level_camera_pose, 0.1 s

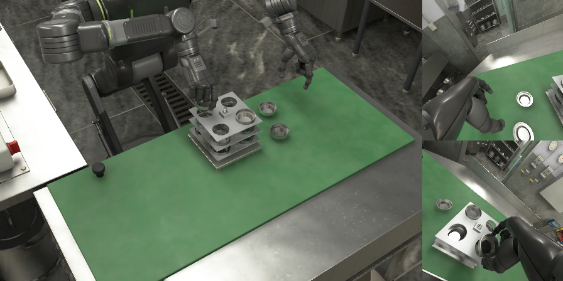R -12 906 1035, -1 100 0, 54 0 -84, 35, tips 15 12 124, 16 79 125, 6 45 64, -10 42 57, -22 41 52. L 249 917 1140, -13 98 -17, -79 0 62, 44, tips 15 -6 124, 15 -87 125, 6 -43 74, -10 -40 66, -21 -39 60. Base. Camera 1079, 1 72 70, 100 -1 0
R497727509499600500554500416035t500500500i500500500m500500500r500500500l500500500 L562729535487598483421500562044t500500500i500500500m500500500r500500500l500500500 B500500500

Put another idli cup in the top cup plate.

R498727509500600500554500416020t501507499i500494500l501500500 Lt500501500l500500501
